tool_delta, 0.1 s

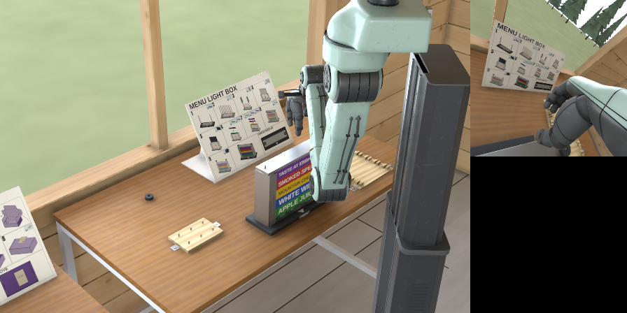R 195 1073 1960, 0 100 -1, -14 1 99, 48, tips 19 23 149, 31 89 150, 8 90 150, -13 49 79. Base. Camera 1344, 0 52 85, 100 1 0

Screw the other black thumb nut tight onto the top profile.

R550506513500500490499t500500500i500500500m500500500r500500499
